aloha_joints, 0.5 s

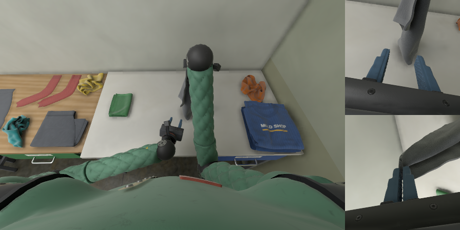R joints 16 -6 -18 133 -14 -106 99, 672 -87 1234, 70 0 -71, -71 -1 -70, 4. L joints 12 33 -70 131 -38 -69 67, 500 -17 1011, 90 -24 -38, -26 -97 0, 44. Torso joints 931. Base. Head 0 58. Camera 128 3 1675, 52 0 -85, 0 -100 0
[0.209, 0.581, -1.219, 2.282, -0.666, -1.212, 1.173, 0.40, 0.274, -0.100, -0.315, 2.324, -0.249, -1.849, 1.729, 0.04, 0.931, 0.000, 0.000, 0.000, 0.001, 1.013]

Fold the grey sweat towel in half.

[0.280, 0.611, -1.220, 2.264, -0.568, -1.128, 1.157, 0.37, 0.274, -0.100, -0.315, 2.323, -0.250, -1.849, 1.729, 0.06, 0.930, 0.000, 0.000, 0.000, 0.002, 1.013]
